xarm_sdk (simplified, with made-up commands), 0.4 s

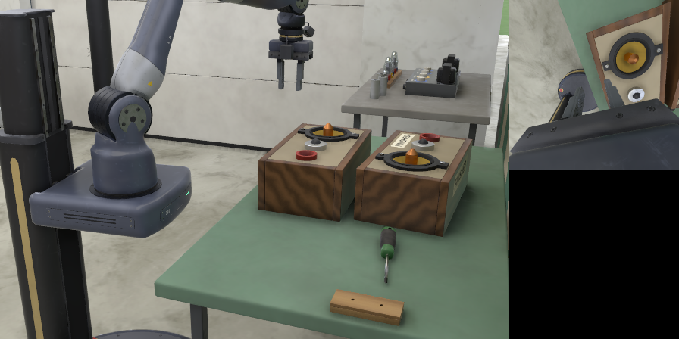R 360 409 261, 0 0 -100, 99 -12 0, 40. Base. Camera 673 -1136 575, -24 91 -33, 97 26 0
arm.set_servo_cartesian([359.7, 408.6, 260.8, -179.8, 0.0, 83.4])
arm.set_gripper_position(308)
base.move(0.0, 0.0, 0.0)

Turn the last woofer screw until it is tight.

finish()
